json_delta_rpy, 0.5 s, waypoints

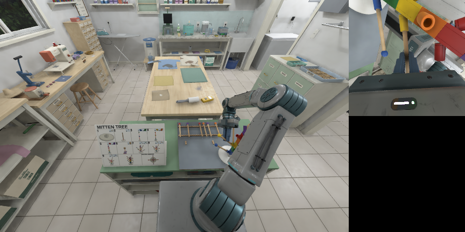R 383 -165 1007, -83 18 -53, -54 -51 67, 9. Base. Camera 4 149 1604, 69 -1 -72, -1 -100 0

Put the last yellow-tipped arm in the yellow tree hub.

{"arm": {"position": {"x": -1.2, "y": -10.2, "z": -8.7}, "grip": 0.00}}
